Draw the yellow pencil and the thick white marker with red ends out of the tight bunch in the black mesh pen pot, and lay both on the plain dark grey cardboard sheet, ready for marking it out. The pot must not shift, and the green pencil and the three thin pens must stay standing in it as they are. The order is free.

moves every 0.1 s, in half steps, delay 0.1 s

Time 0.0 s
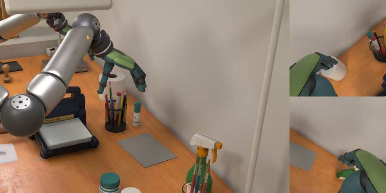C526 R491645570500600500593500537096t515488623i521606624m504606625r487607622l472604602e442625483 L447667676499600500407499463096t515512623i521394624m504394625r487393622l472396602e352657693

hold
Rm500498500
Ri498500500m500481499r500489501l500498501
Ri496500500m500456485r500458494l502476507
Ri495500500m502446462r502437467l506446496
Rm502461457r503451448l507440468
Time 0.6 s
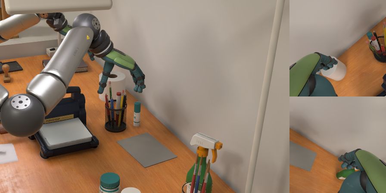C526 R491645570500600500593500537091t515488623i519605624m504582622r487588622l472596606e442625483 L447667676499600500407499463096t515512623i521394624m504394625r487393622l472396602e352657693

Ri498500500m502484471l504464455
Rl501491466
Rm500499494l500501487
Ri500499500m500500495r500501495l501501494
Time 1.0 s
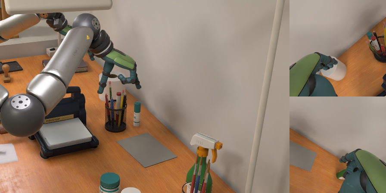C526 R491645570500600500593500537072t515488623i515605624m506543579r490539571l478538565e442625483 L447667676499600500407499463096t515512623i521394624m504394625r487393622l472396602e352657693

R502506512504498503500t500506501i500494501
R506516533507494505500t500511501i500489501
R510528558513488508500t500512501i500486501
R514536577519484511500t500513500i500486500
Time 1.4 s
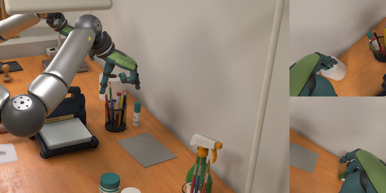C526 R492646573498600503592501539062t515494624i515598625m506544574r490540566l479539560e443626485 L447667676499600500407499463096t515512623i521394624m504394625r487393622l472396602e352657693

R515540587520484513500t500512500i500487500
R514544591520484513500t500513500i500487500
R516544591523482511500t500513500i500488500
R516544589523482511500t500511500i500488500
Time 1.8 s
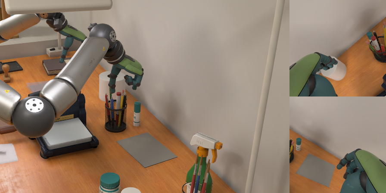C526 R494655592487598516586503551037t515510624i515580625m506544574r490540566l479539560e446633497 L447667676499600500407499463096t515512623i521394624m504394625r487393622l472396602e352657693

R516544591522482513500t500509500i500489500
R516544591522484513500t500509500i500496500
R516544589523484511500t500502500
R515542587521484511500t501510498i501488497m500500499r500500499l500500499
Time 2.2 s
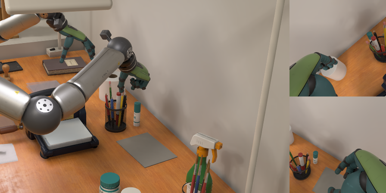C526 R497664612474592529578502562018t515523624i516567625m506543574r490540566l479539560e447639512 L447667676499600500407499463096t515512623i521394624m504394625r487393622l472396602e352657693

R512536576519486509500t500502500i500497500m500500501r500501500l499500500
R510528558515490506500t500507499i500495499m500501500l499500500
R508518533509494505500t501520494i502483494m500500498r500501498l500500498
R504506515t500503500i500498500m500500499r500499500l501500500
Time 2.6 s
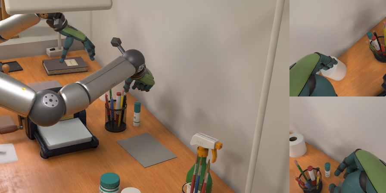C526 R499672629464585538571499571009t516529624i516562625m506544574r490541566l478539559e446643529 L447667676499600500407499463096t515512623i521394624m504394625r487393622l472396602e352657693

Rt499493502i498509503m500500501r500499501
Rt499489503i498513503
Rm500500501
R493502507i500502500
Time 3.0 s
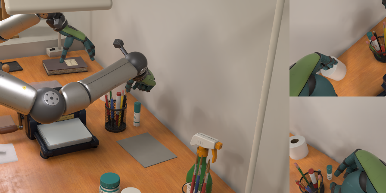C526 R499673631462584539570499571008t515530624i515563625m506544574r490540566l479539559e445643531 L447667676499600500407499463096t515512623i521394624m504394625r487393622l472396602e352657693

R483502522e501498506
R475508537
R470512544
R475524535
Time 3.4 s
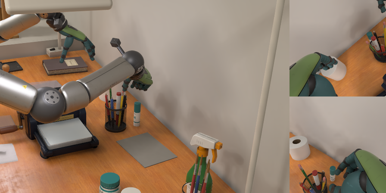C526 R497673634462584539570499571011t515528624i515565625m506544574r490540566l479539559e445643533 L447667676499600500407499463096t515512623i521394624m504394625r487393622l472396602e352657693

R485534518
R493536507
R496532503
R500520502
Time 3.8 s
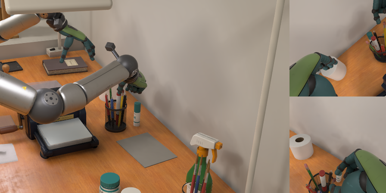C526 R492679640462584539570499571011t515528624i515565625m506544574r490540566l479539559e443646536 L447667676499600500407499463096t515512623i521394624m504394625r487393622l472396602e352657693

R500508500
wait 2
Rt500501500
R500500500t500506500i500496500
R500500502
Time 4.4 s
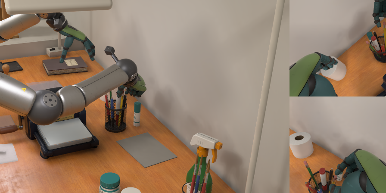C526 R492683641462584539570498571011t515528624i515565625m506544574r490540566l479539559e442647536 L447667676499600500407499463096t515512623i521394624m504394625r487393622l472396602e352657693

Rt500505500i500496500
Rt500504500i500496500
Rt500504500i501496500
Rt500504500i501495500
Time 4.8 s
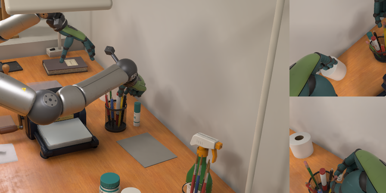C526 R492683641462584539570499571002t515535624i516560625m506544574r490540566l479539559e442647537 L447667676499600500407499463096t515512623i521394624m504394625r487393622l472396602e352657693

Rt500505500i501495500
Rt500501499i500499499
Rt500504498i500496498m500500498r500501498l500500499
Rm500500497r500500497l500500498
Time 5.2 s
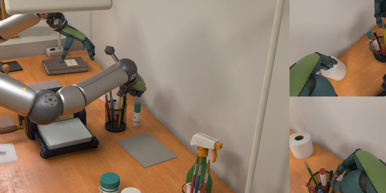C526 R492682641462584539570498571000t515537625i516557626m506544574r490540566l479539559e442647537 L447667676499600500407499463096t515512623i521394624m504394625r487393622l472396602e352657693

Rt500505499m500500497r500500497l500500497
Ri501496499m500500497r500500497
Rm500500497l500501498
Rr500501498
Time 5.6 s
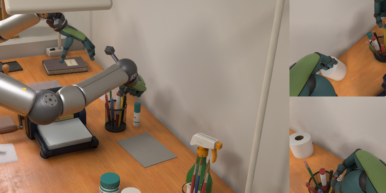C526 R492683641462584539570498571000t515538624i516557625m506544571r490540563l479539556e442647537 L447667676499600500407499463096t515512623i521394624m504394625r487393622l472396602e352657693

hold
R500490500
R500476500
R500456500
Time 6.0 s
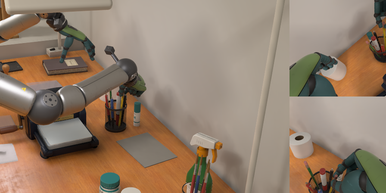C526 R492682641462584539570499571000t515538624i516557625m506544569r490541561l478540555e443647537 L447667676499600500407499463096t515512623i521394624m504394625r487393622l472396602e352657693

R500440500
R500428500
R500416500e519460494
R503412496
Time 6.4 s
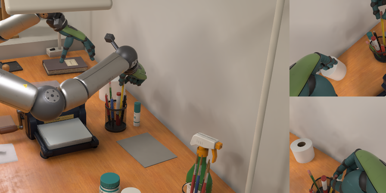C526 R492670641463584539570498571000t515538624i516557625m506544569r490541561l478540555e445643535 L447667676499600500407499463096t515512623i521394624m504394625r487393622l472396602e352657693

R505412491
R513448478493500495500
R522496459482500485500
R525534449477500479500
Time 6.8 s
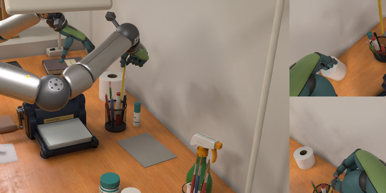C526 R493653638464586537570499571000t515538624i516557625m506544569r490541561l478540555e449634534 L447667676499600500407499463096t515512623i521394624m504394625r487393622l472396602e352657693

R527546447475502476500
R527548451475502476500
R525548451475502476500
R525552449473502476500
